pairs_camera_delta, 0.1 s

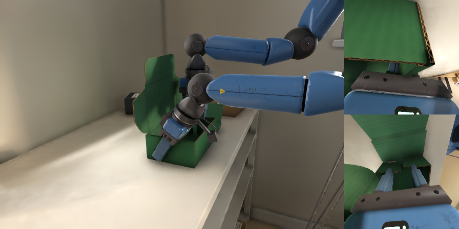R 77 -3 813, 1 95 32, 91 12 -39, 50. L -33 110 667, -48 77 42, -41 22 -88, 17. Base. Camera 342, -3 -95 -32

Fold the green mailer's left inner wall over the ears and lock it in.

R: position x=+1 y=-13 z=-1 rotation rx=-0.3 ry=+1.6 rz=-0.1 grip=+1 | L: position x=-4 y=+13 z=+0 rotation rx=-0.8 ry=-0.6 rz=+0.6 grip=-10 | base forward=+0 left=+0 turn_left=+0.0
